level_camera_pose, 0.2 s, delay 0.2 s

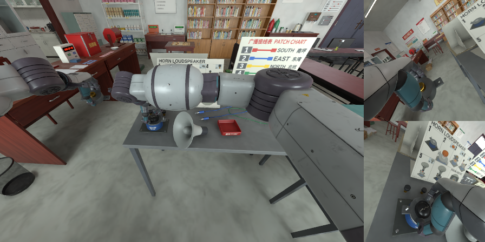R -148 410 494, 0 100 0, 50 0 86, 40, tips 22 17 145, 22 99 146, 9 54 93. L -435 304 536, -11 93 34, 17 36 -92, 68, tips 21 -14 153, 30 -102 155, 6 -102 155. Base. Camera 1273, 0 66 75, 100 0 0
R463602373500600500550500586040t500500500i500500500m500500500 L391576384489593534517536408068t500500500i500500500m500500500 B500500500

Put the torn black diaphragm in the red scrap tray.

R463605373500600500550500586030t502507489i502493488m500500501 L391576384489593534517536408052t502476497i499515499m501508499
